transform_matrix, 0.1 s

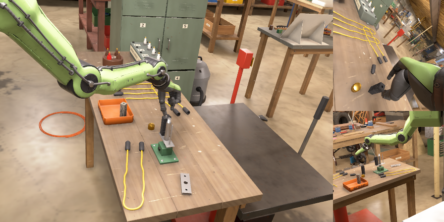R 661 -222 101, 3 -19 -98, 99 12 0, 20, tips 15 22 124, 15 72 126, 6 43 74, -10 40 66. Base. Camera -194 -836 705, 70 51 -50, 64 -76 12
matrix: -0.113 0.993 0.026 0.661 0.975 0.116 -0.189 -0.222 -0.191 0.004 -0.982 0.101; gripper: 0.020; thumb: 0.015 0.022 0.124; index: 0.015 0.072 0.126; middle: 0.006 0.043 0.074; ring: -0.010 0.040 0.066
base: 0.000 0.000 0.000

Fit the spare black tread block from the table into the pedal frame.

matrix: -0.118 0.993 0.027 0.661 0.975 0.121 -0.188 -0.221 -0.190 0.004 -0.982 0.097; thumb: 0.015 0.021 0.124; ring: -0.010 0.041 0.066
